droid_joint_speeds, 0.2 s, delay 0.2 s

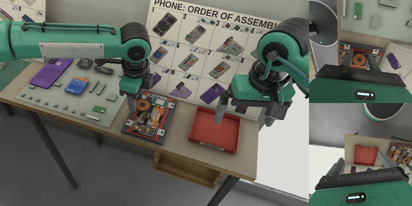R joints 146 76 -126 123 -70 100 -136, 420 -398 165, 0 0 -100, 0 100 0, 110. L joints 101 -1 -97 80 102 -85 -27, 550 -137 61, 0 0 -100, 95 -30 0, 47. Torso joints 527. Camera 97 -178 594, 64 -2 -77, 2 -100 5

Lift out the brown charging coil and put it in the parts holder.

[0.00, 0.00, 0.00, 0.00, 0.00, 0.00, 0.00, 0.00, -0.02, 0.32, -0.10, 0.05, -0.02, 0.06, -0.29, 0.67, -0.001]
